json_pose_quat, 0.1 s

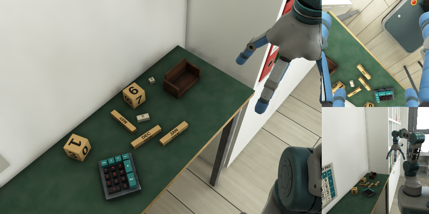R 217 -320 273, 0 0 -100, 0 100 0, 160, tips 0 -93 158, 93 0 158, 0 93 158, -93 0 158. Camera 145 165 765, 37 -45 -81, -79 -61 -3
{"arm": {"position": [0.217, -0.320, 0.273], "rotation": [0.000, 0.000, 1.000, 0.000], "gripper": 0.160, "thumb": [0.000, -0.093, 0.158], "index": [0.093, 0.000, 0.158], "middle": [0.000, 0.093, 0.158], "ring": [-0.093, 0.000, 0.158]}}

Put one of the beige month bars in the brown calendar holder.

{"arm": {"thumb": [0.000, -0.092, 0.158], "index": [0.092, 0.000, 0.158], "middle": [0.000, 0.092, 0.158], "ring": [-0.092, 0.000, 0.158]}}
